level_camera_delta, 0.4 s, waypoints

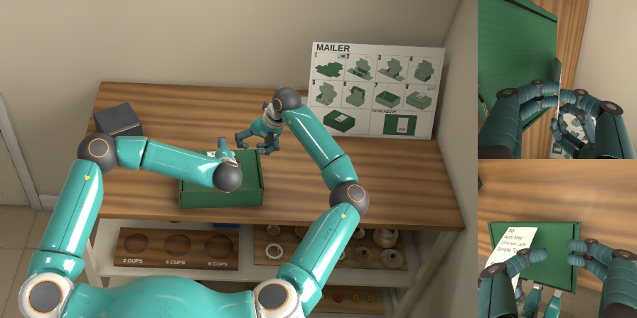R 86 1111 1052, -32 94 15, 95 30 12, 26, tips 0 -22 129, 12 21 131, -12 21 131. L -1 1087 1000, -7 57 82, -5 -82 57, 0, tips 0 9 129, 12 -4 130, -12 -4 130. Base. Camera 1234, 3 74 67, 100 -4 0

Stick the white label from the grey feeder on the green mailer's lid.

R482502500497500498501t500501500i500499500m500500500 L502528485t500497498i500504498m500503498 B500500500
